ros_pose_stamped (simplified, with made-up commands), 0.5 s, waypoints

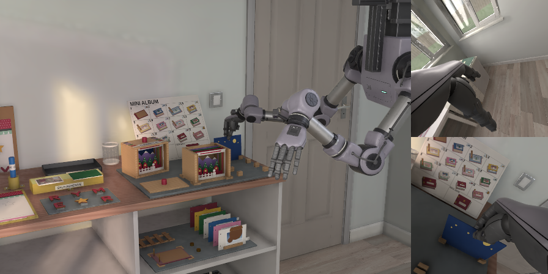R 537 -600 134, 20 -4 -98, 35 -93 11, 0, tips 15 39 125, 21 53 126, 5 53 126, -11 40 66, -27 38 59. L 574 420 291, 15 3 -99, -52 -85 -10, 96, tips 15 12 123, 26 -105 124, 5 -106 125, -16 -106 122, -40 -102 103. Base. Camera 983 1776 747, -14 -96 -25, -99 14 0
right_pose: {position: {x: 0.5371, y: -0.5996, z: 0.1341}, orientation: {x: 0.978, y: 0.181, z: 0.095, w: 0.038}}
right_gripper: {position: 0.0000}
right_thumb: {thumb_x: 0.0149, thumb_y: 0.0391, thumb_z: 0.1251}
right_index: {index_x: 0.0209, index_y: 0.0534, index_z: 0.1260}
right_middle: {middle_x: 0.0050, middle_y: 0.0532, middle_z: 0.1258}
right_ring: {ring_x: -0.0113, ring_y: 0.0399, ring_z: 0.0658}
right_little: {little_x: -0.0270, little_y: 0.0376, little_z: 0.0593}
left_pose: {position: {x: 0.5744, y: 0.4205, z: 0.2910}, orientation: {x: -0.959, y: 0.274, z: -0.066, w: 0.035}}
left_gripper: {position: 0.0960}
left_thumb: {thumb_x: 0.0150, thumb_y: 0.0120, thumb_z: 0.1231}
left_index: {index_x: 0.0259, index_y: -0.1054, index_z: 0.1244}
left_middle: {middle_x: 0.0050, middle_y: -0.1062, middle_z: 0.1253}
left_ring: {ring_x: -0.0161, ring_y: -0.1064, ring_z: 0.1217}
left_little: {little_x: -0.0397, little_y: -0.1020, little_z: 0.1032}
base: {forward: 0.0000, left: 0.0000, turn_left: 0.000}

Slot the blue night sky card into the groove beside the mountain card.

right_pose: {position: {x: 0.5367, y: -0.5993, z: 0.1612}, orientation: {x: 0.978, y: 0.181, z: 0.095, w: 0.038}}
right_thumb: {thumb_x: 0.0159, thumb_y: 0.0522, thumb_z: 0.1201}
right_index: {index_x: 0.0200, index_y: 0.0456, index_z: 0.1236}
right_middle: {middle_x: 0.0050, middle_y: 0.0474, middle_z: 0.1231}
right_ring: {ring_x: -0.0114, ring_y: 0.0400, ring_z: 0.0606}
right_little: {little_x: -0.0271, little_y: 0.0376, little_z: 0.0559}
left_pose: {position: {x: 0.5743, y: 0.4205, z: 0.2910}, orientation: {x: -0.959, y: 0.274, z: -0.066, w: 0.035}}
base: {forward: 0.0001, left: -0.0001, turn_left: 0.000}
